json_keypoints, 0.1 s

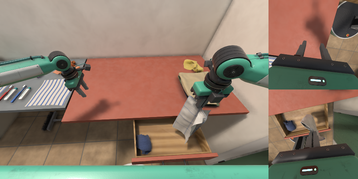R 385 -276 1065, 0 -7 -100, 4 -100 6, 2. L 537 282 975, 2 -18 -98, -100 -6 -1, 46. Base. Head 0 48. Camera 133 0 1444, 67 0 -75, 0 -100 0
{"right": {"points": [385.3, -267.8, 1184.6, 384.6, -264.6, 1064.1, 385.5, -286.7, 1065.6]}, "left": {"points": [534.7, 303.8, 1093.5, 503.9, 280.6, 975.2, 569.7, 284.4, 975.7]}, "base": [0.0, 0.0, 0.000], "head": [-0.001, 0.839]}

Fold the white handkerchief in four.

{"right": {"points": [380.3, -274.7, 1163.9, 379.7, -272.7, 1043.5, 380.5, -292.6, 1044.8]}, "head": [-0.003, 0.839]}
